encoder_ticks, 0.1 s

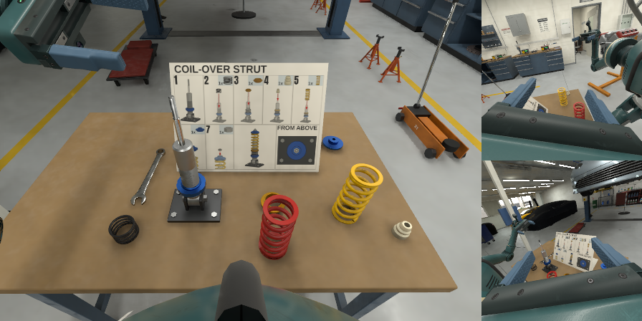R joints 2 53 79 135 -58 84 2, 252 -332 479, 77 64 -7, 64 -77 2, 110. L joints 51 33 -7 100 -57 86 -57, 432 144 431, -7 -99 -9, -92 10 -37, 96. Torso joints 311. Base. Head 0 45. Camera 111 0 521, 71 0 -71, 0 -100 0
2075,2653,2944,3582,1393,3007,2068,110,2625,2426,1970,3182,1397,3025,1398,96,311,0,0,2048,2049,2560

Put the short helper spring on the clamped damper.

2075,2653,2944,3582,1393,3007,2069,110,2533,2482,2002,3260,1365,2979,1438,87,311,0,0,2048,2050,2560
